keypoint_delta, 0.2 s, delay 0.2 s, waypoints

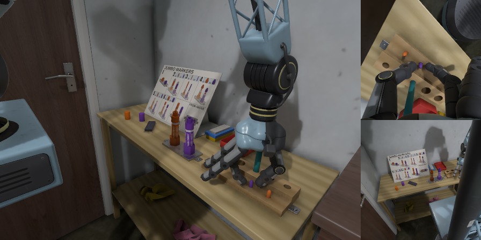R 196 335 435, 0 100 0, -98 0 20, 20, tips 0 -22 176, 30 122 160, 0 21 178, -30 120 161. Camera 1179, 0 36 93, 100 -1 0

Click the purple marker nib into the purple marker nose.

R500499500493501502509501499t500504500i500503497m500494500r500504495
